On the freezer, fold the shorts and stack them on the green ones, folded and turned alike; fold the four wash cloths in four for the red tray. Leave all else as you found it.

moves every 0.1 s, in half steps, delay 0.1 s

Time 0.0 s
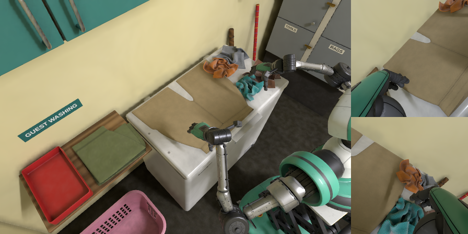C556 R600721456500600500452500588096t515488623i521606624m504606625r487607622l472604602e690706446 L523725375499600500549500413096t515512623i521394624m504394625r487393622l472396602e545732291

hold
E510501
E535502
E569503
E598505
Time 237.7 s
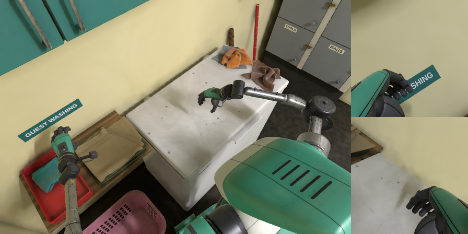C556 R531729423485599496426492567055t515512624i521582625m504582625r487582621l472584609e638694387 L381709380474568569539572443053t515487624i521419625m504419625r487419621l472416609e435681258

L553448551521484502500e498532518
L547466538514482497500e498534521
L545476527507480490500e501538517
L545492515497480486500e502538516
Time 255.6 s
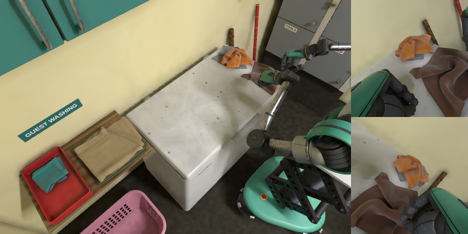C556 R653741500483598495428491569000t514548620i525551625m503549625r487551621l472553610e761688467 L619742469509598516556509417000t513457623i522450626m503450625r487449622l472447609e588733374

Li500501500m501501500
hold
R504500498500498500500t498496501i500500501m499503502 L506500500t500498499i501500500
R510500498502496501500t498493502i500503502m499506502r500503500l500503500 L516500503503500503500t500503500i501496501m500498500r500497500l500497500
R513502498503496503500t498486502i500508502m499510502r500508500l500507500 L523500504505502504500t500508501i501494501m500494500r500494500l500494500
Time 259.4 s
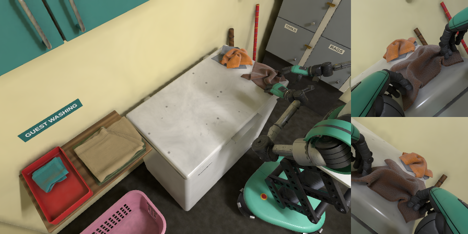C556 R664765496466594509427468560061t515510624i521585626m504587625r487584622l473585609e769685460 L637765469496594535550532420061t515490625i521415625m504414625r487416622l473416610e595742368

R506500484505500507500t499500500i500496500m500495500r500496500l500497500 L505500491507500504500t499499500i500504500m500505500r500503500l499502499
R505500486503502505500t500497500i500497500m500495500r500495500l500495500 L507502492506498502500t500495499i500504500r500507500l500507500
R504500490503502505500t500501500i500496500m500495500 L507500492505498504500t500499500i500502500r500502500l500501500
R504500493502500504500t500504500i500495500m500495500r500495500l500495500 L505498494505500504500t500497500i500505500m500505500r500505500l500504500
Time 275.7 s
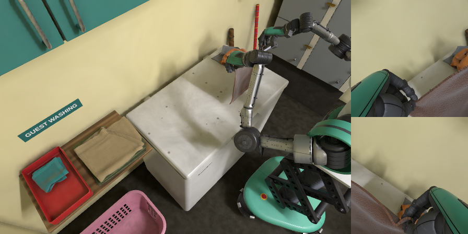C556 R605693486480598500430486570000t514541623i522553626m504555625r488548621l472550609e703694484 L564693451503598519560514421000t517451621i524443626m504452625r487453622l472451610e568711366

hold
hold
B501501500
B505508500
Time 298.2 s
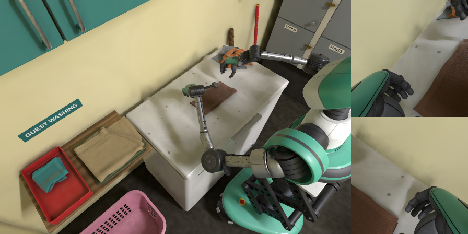C556 R569742493488599494429496570040t515519624i521574625m504574625r487575622l472577609e677710472 L517749454507600504524502403042t515482624i521425625m504424625r487424622l473422610e534728349

R532482506500498503500t500499500m500501500r500501500 L504496490502522504500
R533484508502498501500t500498500i500501500m500501500r500502500 L505496491503522505500m500499500l500499500
R536484510502500501500i500501500m500501500r500501500 L504496493503524505500t500501500
R539484510502500501500i500501500m500501500r500501500l500501500 L505498491503526505500t500502500i500499500m500498500r500498500l500498500
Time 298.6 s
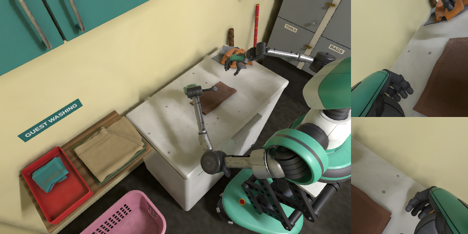C556 R576738494486599494428494569042t515518624i521575625m504576625r487576622l472578609e684709472 L518748452504600505507505400045t515483624i521423625m504423625r487423622l473421610e533727347

R540484509503498503500i500501500m500501500 L505496491503528505500
R543482508t500499500i500501500m500501500r500501500 L506498490503528505500t500502500i500498500m500498500l500498500
R547484509502500501500 L505498488503528505500m500499500
R549486511502500501500t500499500i500501500m500501500r500501500l500501500 L505498488503530505500i500498500m500499500r500499500
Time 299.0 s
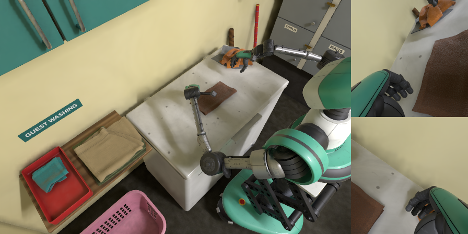C556 R585735497485599496428492569045t515517624i521577625m504577625r487577622l472579609e694706471 L519748450501600507486507401049t515485624i521422625m504421625r487421622l472419610e533727346

R550486509502498501500i500501500r500501500 L506498490503532505500
R553486509502498501500t500498500i500502500m500501500r500502500l500502500 L508498488503532505500t500502500m500499500r500498500l500499500
R556488509i500501500m500501500r500501500 L506498487503532505500i500499500m500499500
R557488510500500503500i500501500m500501500r500501500 L506498487505534507500i500499500m500498500l500498500
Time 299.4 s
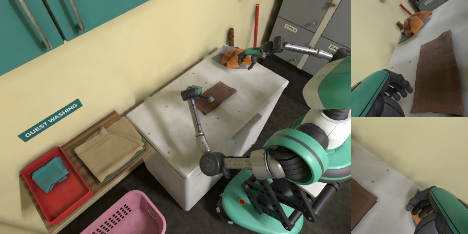C556 R596732499483599497427490568047t515516624i521578625m504578625r487579622l472581610e706701468 L520748448498600509463508407051t515486624i521420625m504420625r487420622l472418610e532726346

R560490510500498503500 L507498485505534507500i500499500m500499500
R563490510502498501500i500501500m500501500r500501500l500501500 L507498485505534507500t500501500i500498500m500498500r500498500
R566490510502498501500 L507500485505536507500m500499500
R562492508502498501500 L506500487503534505500
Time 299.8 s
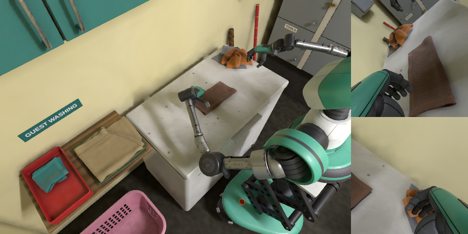C556 R609730501482598499427487567049t514515624i521579625m504579625r487579622l472582610e719692461 L522747445496599514440508420054t515487624i521419625m504418625r487418622l472416610e531725346

R539494507 L505500491502522504500
hold
R500500500
hold
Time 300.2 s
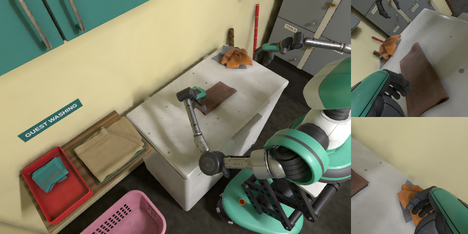C556 R616729502481598499427487567049t514515624i521579625m504579625r487580622l472582610e723688458 L522748444495599516430508429055t515488624i521418625m504418625r487417621l472416610e531725346

L500502500
L508518507501502498500
L514536512500504497500
L515540513498504499500
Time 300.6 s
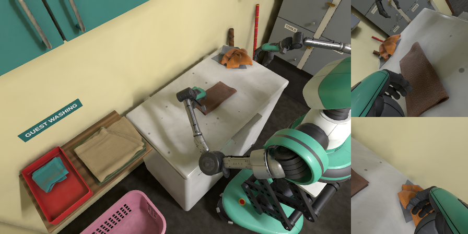C556 R616729502481598499427487567049t515515624i521579625m504579625r487580622l472582610e723688458 L523750445496599516429509430055t515488624i521418625m504418625r487417621l472416610e532726347

L513536509500504500500
L507532504
L503526500
L500522500
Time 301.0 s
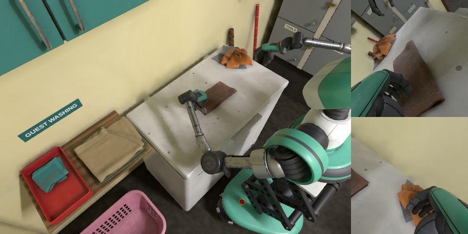C556 R615729502481598499427487567049t514515624i521579625m504579625r487580622l472582610e723688458 L525758446497599515428509431055t515488624i521418625m504418625r487417621l472416610e534728348

L500520500
L502516501
L502510501t500498500i500502500m500502500r500502500l500501500
Lt501493500i500503500r500506500l500506500
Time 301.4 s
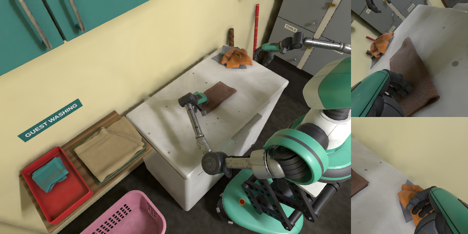C556 R615729502481598499427487567049t514515624i521579625m504579625r487580622l472582610e723688458 L525762446497599516428509431055t515488624i521418625m504418625r487417621l472416610e535729348

Lt501484498i500508499m500504499
L500504500501500498500t503471494i500515498m500508498r500505500
Lt503469491i499518497m500510498r500505500l500504500
L500500497501500498500t502480494i500514498m500509499r500506500l500506500
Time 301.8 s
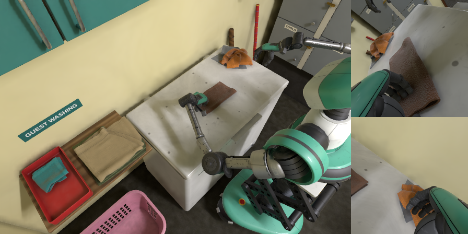C556 R616729502481598499427487567049t514515624i521579625m504579625r487580622l472582610e723688458 L526762447498599516428510432025t516466621i521428624m504425624r487424622l472422610e535729348

L500500497501500498500t500497500i500507499m500506500r500508500l500508500
L498500499501500498500t498510505i500501501m500503501r500508500l500508500
L500502500501500498500t498510505i500500501
L500502500t499510503i500498501m500500501r500502500l500502500
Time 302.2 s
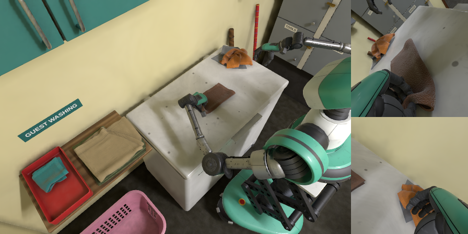C556 R616729502481598499427487567049t515515624i521579625m504579625r487580622l472582610e723688458 L526762446499598517428511432012t516461621i521435624m504432624r487433622l472431610e535730347

L500502500501500498500t499508502r500499500l500499500
Lt499509502i500497501m500499501r500497500l500497499
L500502500501500498500t500504502i500499501m500501501r500499500l500499499
Lt500497499m500500501r500504500l500504500
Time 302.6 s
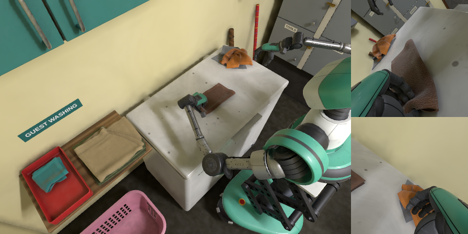C556 R616729502481598499427487567049t514515624i521579625m504579625r487580622l472582610e723688458 L526762446500598518428513432023t515471624i521434625m504432625r487432622l472431609e535730347

L500502497501502498500t501485496i500506499m500503499
Lt503472489i500514496m500508497r500505500l500504500
L500502500501500498500t505465483i500519493m500511496
L500502500501500498500t504472485i499518493m501510497l500502500
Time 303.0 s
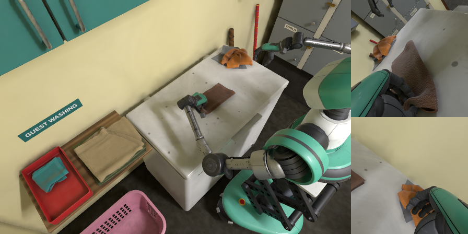C556 R616729502481598499427487567049t515515624i521579625m504579625r487580622l472582610e723688458 L526762446501598520428514433004t516457620i521438624m504437624r487438622l472435609e535730347

L500502500501500498500t504474485i499519492r500502500l500502500
Lt504473484i499520492m501509497r500503500l500503500
Lt504473484i499521492l500503500
Li499522492m500510497r500502500
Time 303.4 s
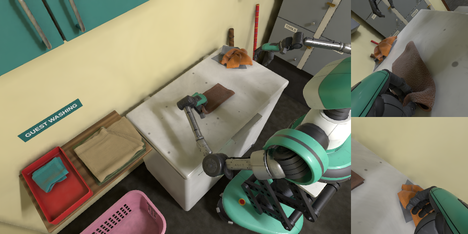C556 R616729502481598499427487567049t514515624i521579625m504579625r487580622l472582610e723688458 L526762446502598521428516433001t517455620i521438625m505439624r487440622l472438609e536730346

Lt504472483i499523491m500510496r500502500l500502500
Lt504471483m500511496r500502500l500502500
L498502499i498524490r500502500
L498500499l500502500
